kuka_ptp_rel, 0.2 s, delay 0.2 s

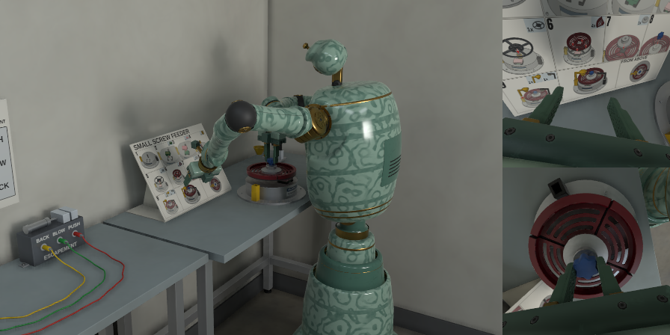R joints 90 12 -83 116 -138 121 161, 354 9 144, 0 1 -100, -98 18 0, 33. L joints -16 108 -6 126 36 -16 -115, 477 340 124, 65 -33 -68, -45 -89 -1, 70. Torso joints 284. Base. Camera -765 1918 784, 51 -81 -29, -84 -54 0

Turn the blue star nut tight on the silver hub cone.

R: GRIP(46.7)
L: PTP_REL {A1 0.08, A2 -0.01, A3 -0.08, A4 0.02, A5 -0.01, A6 0.00, A7 -0.01}
